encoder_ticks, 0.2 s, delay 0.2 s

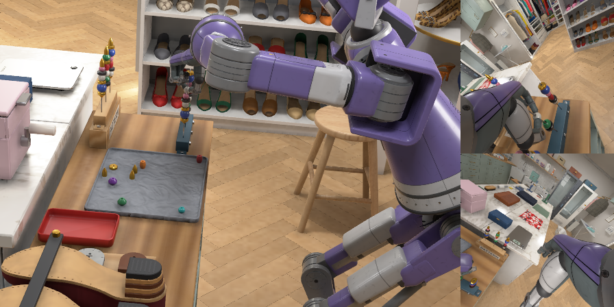R joints 150 58 -68 87 -96 103 -152, 517 -324 420, 0 0 -100, 100 0 0, 96, tips 15 -12 123, 21 106 124, 4 106 125, -13 107 122. L joints 130 12 -98 99 66 -57 53, 508 -137 125, 2 -1 -100, -72 69 -3, 5, tips 18 -32 107, 18 -60 108, 7 -44 68, -10 -41 61. Torso joints 347. Base. Camera 343 1640 879, 2 -89 -46, -99 -7 9
3752,2710,1271,3044,959,3224,315,96,15,-12,123,21,106,124,4,106,125,-13,107,122,3529,2190,937,3178,2804,1402,2652,5,18,-32,107,18,-60,108,7,-44,68,-10,-41,61,347,0,0,2048

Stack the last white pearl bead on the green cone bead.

3754,2708,1271,3042,959,3226,315,96,15,-12,123,21,106,124,4,106,125,-13,107,122,3593,2212,973,3189,2896,1384,2600,12,18,-29,107,17,-66,108,7,-44,71,-10,-40,63,345,0,0,2048
